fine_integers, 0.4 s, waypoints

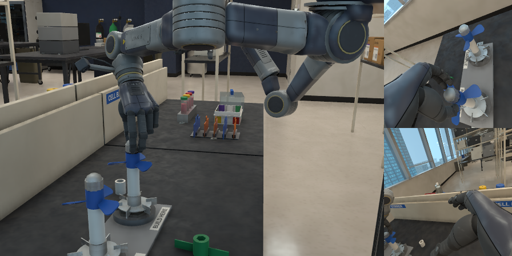R 536 -88 365, -2 85 -52, 94 19 27, 96, tips 15 -12 123, 21 106 124, 4 106 125, -13 107 122, -28 104 102. L 471 373 185, 0 0 -100, 77 -64 0, 39, tips 15 -20 124, 24 -74 125, 7 -74 125, -10 -40 66, -21 -39 60. Base. Camera 15 1046 438, 40 -88 -26, -91 -42 1
53555,-8793,36546,-13304,-19100,-10473,9600,1493,-1204,12306,2112,10564,12424,394,10632,12533,-1255,10667,12163,-2814,10435,10223,47134,37276,18548,-28459,-13255,-73,3917,1472,-1977,12429,2392,-7380,12527,668,-7409,12520,-955,-4011,6587,-2099,-3867,5982,0,0,0

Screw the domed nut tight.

53540,-8818,36535,-13293,-19099,-10479,9600,1492,-1200,12307,2112,10562,12425,393,10631,12533,-1256,10666,12164,-2815,10434,10224,47215,37356,18431,-28503,-13191,-50,3929,1488,-1931,12433,2390,-7384,12524,666,-7413,12516,-958,-4016,6586,-2077,-3860,5986,0,2,0
